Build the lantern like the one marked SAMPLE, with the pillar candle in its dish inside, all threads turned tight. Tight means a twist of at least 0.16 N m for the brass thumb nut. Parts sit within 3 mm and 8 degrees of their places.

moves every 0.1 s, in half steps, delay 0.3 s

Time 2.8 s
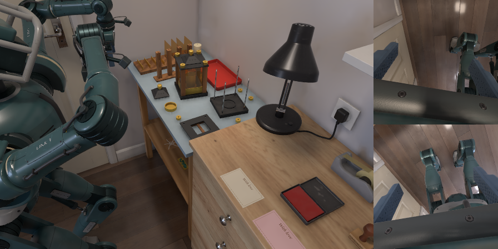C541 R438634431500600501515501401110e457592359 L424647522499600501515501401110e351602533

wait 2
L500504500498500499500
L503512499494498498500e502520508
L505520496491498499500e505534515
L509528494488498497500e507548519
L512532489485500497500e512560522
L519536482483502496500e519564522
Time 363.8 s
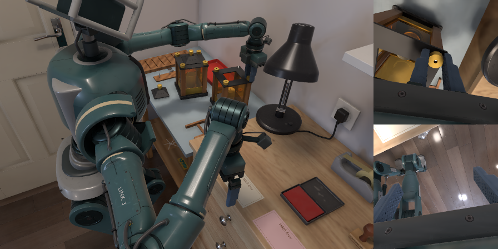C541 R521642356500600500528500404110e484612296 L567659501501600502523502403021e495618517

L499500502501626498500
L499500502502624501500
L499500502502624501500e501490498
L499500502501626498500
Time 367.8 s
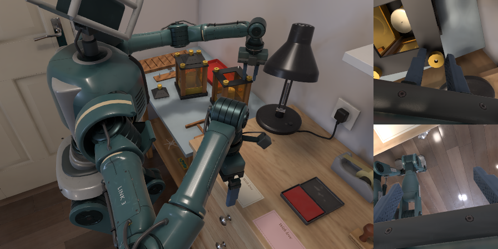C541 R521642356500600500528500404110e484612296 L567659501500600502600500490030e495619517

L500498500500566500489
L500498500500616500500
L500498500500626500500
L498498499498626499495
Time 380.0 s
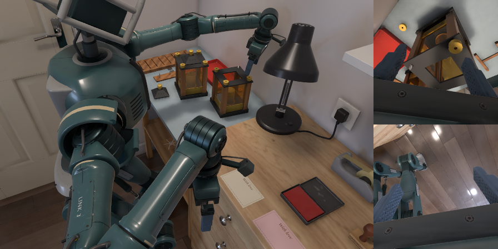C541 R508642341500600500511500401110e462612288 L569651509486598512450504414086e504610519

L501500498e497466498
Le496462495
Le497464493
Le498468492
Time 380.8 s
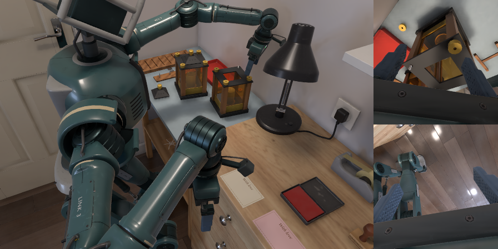C541 R508642341500600500511500401110e462612288 L569651509486598512450504414086e503596517

hold
L493500503500490500500
L488498507502476501500
L480498513501454503500e490492512
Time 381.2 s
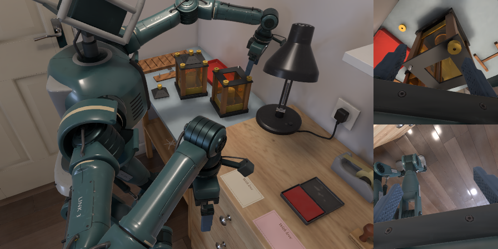C541 R508642341500600500511500401110e462612288 L569651509486598512450504414086e503593516

L471500519502436504500e485490519
L469500525501422506500e485496523
L473500530501414506500e482502527
L481504533499412504500e485506526
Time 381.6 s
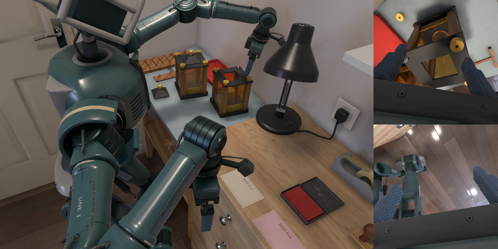C541 R508642341500600500511500401110e462612288 L565651511482598509478504403086e501592519

L485506533498410503500e484506528
L490508534498410503500
L493510536498410503500
L493512536495412504500
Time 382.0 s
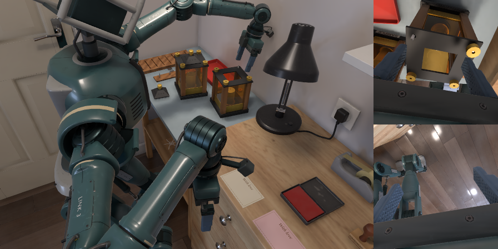C541 R508642341500600500511500401110e462612288 L560652518479598495539504408086e497593524

L493510536494412501500
L495510537494412501500
L498512539496412499500
L505522537496424499500
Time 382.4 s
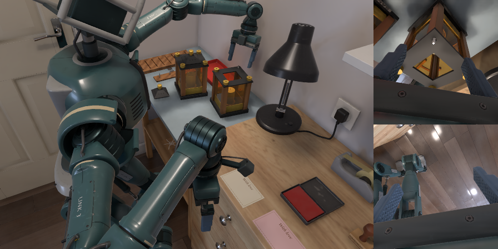C541 R508642341500600500511500401110e462612288 L559654525486597480586503450086e492595532

L510536535496434499500
L515556531496444499500
L516568530497452498500
L511558524499464497500
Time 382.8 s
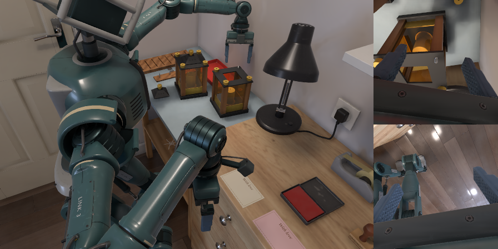C541 R508642341500600500511500401110e462612288 L559659533500596473600501504086e485598539

L507536514499478497500
L505516508498490499500
hold
hold
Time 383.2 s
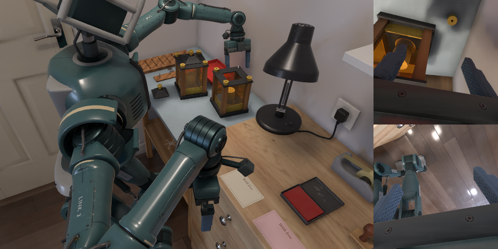C541 R508642341500600500511500401110e462612288 L561670538509596473595499530086e484604541

hold
L499508494
L498520492
L499538494502500501500
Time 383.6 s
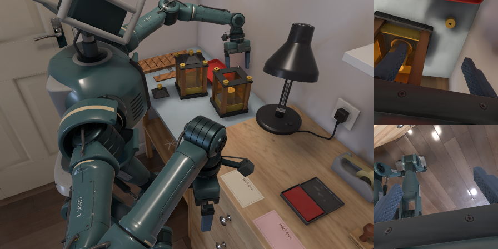C541 R508642341500600500511500401110e462612288 L562671538510596472595500532086e484604541

L499548497
L500556500
L500556500
L500556500
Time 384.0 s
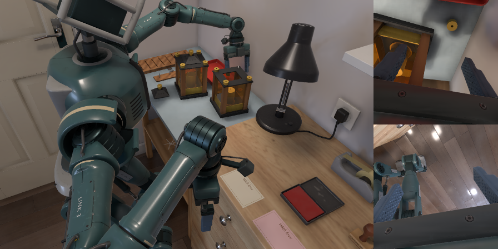C541 R508642341500600500511500401110e462612288 L561678537509596473595500531086e485607540

L500552500
L500542500501498498500
L500530500
L499516502
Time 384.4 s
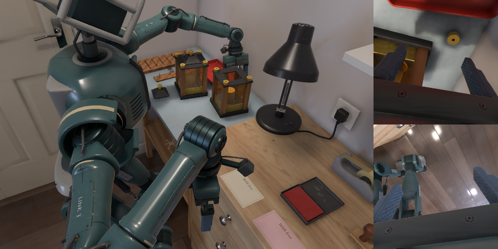C541 R508642341500600500511500401110e462612288 L561689537509596473595500531086e486613539

hold
hold
hold
hold
